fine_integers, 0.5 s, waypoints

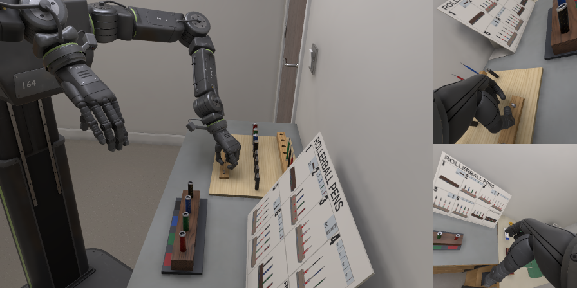R 510 -147 349, 0 0 -100, 100 0 0, 81, tips 13 -10 103, 18 89 104, 3 90 105, -11 90 102, -24 88 86. L 459 318 37, -1 0 -100, -99 15 1, 8, tips 14 -25 90, 15 -54 92, 5 -36 62, -8 -34 55, -18 -32 50. Base. Camera 977 -480 616, -51 73 -46, 81 58 2
50956,-14704,34892,-22228,-22186,27,8060,1253,-1035,10329,1775,8899,10427,330,8962,10528,-1055,8990,10218,-2367,8784,8576,45922,31767,3729,20444,-23821,-93,797,1412,-2465,9031,1462,-5421,9194,529,-3622,6220,-793,-3350,5519,-1778,-3234,4959,0,0,0

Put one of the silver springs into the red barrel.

50983,-14698,34878,-22234,-22178,12,8060,1252,-1034,10329,1776,8898,10428,330,8961,10529,-1056,8989,10218,-2367,8783,8577,45945,31540,1692,20427,-23810,27,780,1420,-2471,9031,1462,-5410,9186,527,-3632,6240,-796,-3357,5461,-1804,-3255,4919,6,-3,-3
